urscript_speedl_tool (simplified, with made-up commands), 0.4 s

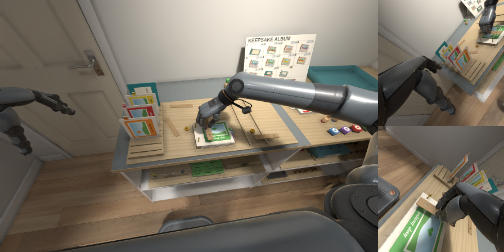R 79 481 379, 0 100 -1, -99 0 -13, 7, tips 16 34 124, 24 56 125, 6 59 125, -13 42 57. L -336 266 203, -1 100 0, -21 0 -98, 96, tips 17 13 122, 29 -106 123, 6 -107 125, -18 -107 121. Base. Head -8 52. Camera 573, 0 79 62, 100 0 0

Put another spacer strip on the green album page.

right: speedl(in_tool([0.002, 0.015, 0.000, 0.00, 0.00, 0.00]), a=5)
right: rq_move(255)
right: set_thumb([0.000, 0.000, 0.000])
right: set_index([0.000, 0.000, 0.000])
right: set_middle([0.000, 0.000, 0.000])
right: set_ring([0.000, 0.000, 0.000])
left: speedl(in_tool([0.000, 0.000, 0.000, 0.00, 0.00, 0.00]), a=5)
left: rq_move(0)
left: set_thumb([0.000, 0.000, 0.000])
left: set_index([0.000, 0.000, 0.000])
left: set_middle([0.000, 0.000, 0.000])
left: set_ring([0.000, 0.000, 0.000])
set_base([0.000, 0.000, 0.000])
set_head([0.00, 0.00])
